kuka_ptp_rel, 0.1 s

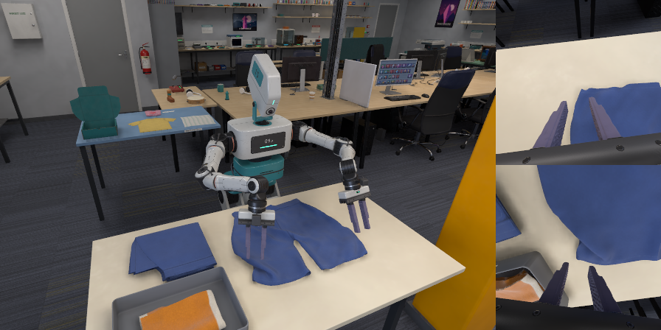R joints 82 33 -62 62 -125 94 -130, 672 -335 858, 33 -18 -93, 48 88 0, 40. L joints 89 18 -81 61 -116 75 -136, 717 137 857, 52 1 -86, 1 -100 0, 44. Torso joints 215. Base. Camera 1375 -700 1635, -80 38 -46, 42 91 1

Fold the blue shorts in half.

R: PTP_REL {A1 -0.51, A2 -0.45, A3 -0.19, A4 -1.41, A5 -0.17, A6 -1.42, A7 -0.49}
L: PTP_REL {A1 -0.68, A2 -0.89, A3 -0.01, A4 -2.45, A5 0.43, A6 -1.71, A7 -2.70}
